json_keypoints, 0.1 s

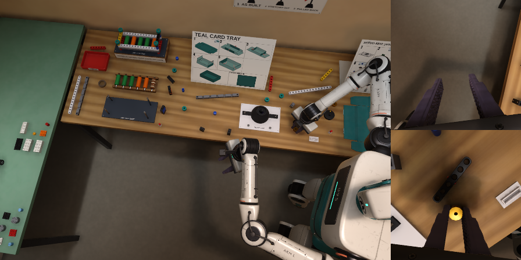R 262 -372 18, 0 0 -100, -83 55 0, 23. L 543 -4 225, 27 21 -94, 62 -78 0, 50. Base. Camera 512 253 1524, 15 -27 -95, -92 -38 -4
{"right": {"points": [262.2, -371.5, 137.6, 280.2, -384.0, 17.6, 244.3, -360.1, 17.5]}, "left": {"points": [510.4, -28.7, 337.7, 564.2, -31.2, 224.9, 520.9, 23.5, 224.7]}, "base": [0.0, 0.0, 0.000]}

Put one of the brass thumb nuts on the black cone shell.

{"right": {"points": [263.7, -371.9, 149.1, 278.0, -381.4, 29.1, 249.7, -363.3, 29.0]}, "base": [0.1, 0.0, 0.000]}
